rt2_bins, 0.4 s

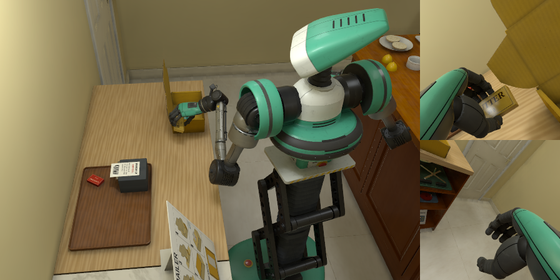R 411 -319 1023, 22 13 -97, 84 48 26, 42, tips 15 19 124, 21 75 126, 4 75 126, -13 75 122, -27 77 110. L 400 382 1020, 17 35 -92, -26 -88 -38, 36, tips 15 -21 124, 21 -73 125, 4 -73 125, -13 -72 122, -27 -69 109. Base. Camera -939 700 2126, 71 -24 -66, -32 -95 0

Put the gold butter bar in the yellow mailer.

0 128 128 128 128 128 128 145 128 128 128 128 128 128 128 128 128 128 128 128 128 128 128 183 89 140 115 122 106 198 128 128 128 128 128 128 128 128 128 128 128 128 128 128 128 128 128 128
